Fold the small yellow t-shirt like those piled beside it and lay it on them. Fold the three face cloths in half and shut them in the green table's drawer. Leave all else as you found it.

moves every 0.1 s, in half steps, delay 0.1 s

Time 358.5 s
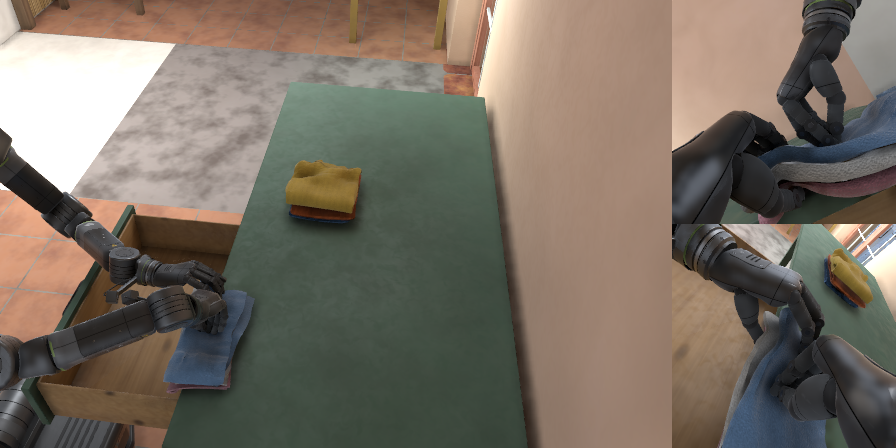C543 R436760443500600500529500596000t513549621i521547624m503549625r488547622l472549610e360717390 L436760459574560469439579507037t515482625i521431625m504430625r488428622l473410609e332761532

L496502499t500495500i500504500m500505500r500506500
L496502501t500495500i500504500m500505500r500506500
L494502501t500495500i500504501m500506500r500506500
L494504501t499494499i500504500m500506499r500506499
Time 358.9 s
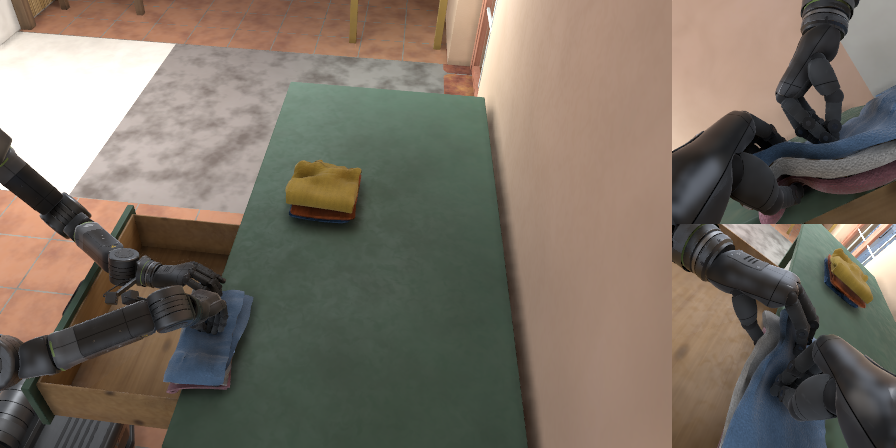C543 R436760443500600500529500596000t513549621i521547624m503549625r488547622l472549610e360717390 L436761459574560469439579507028t516478625i521435625m504435626r488435622l473410609e331761532

L494504499t499493500i500506500m500506500r500506499
L494504499i500507499m500506499r500506500
L496502501t500494499i500507499m500507499r500505500
L496502501t500498499i500508499m500507499r500506500
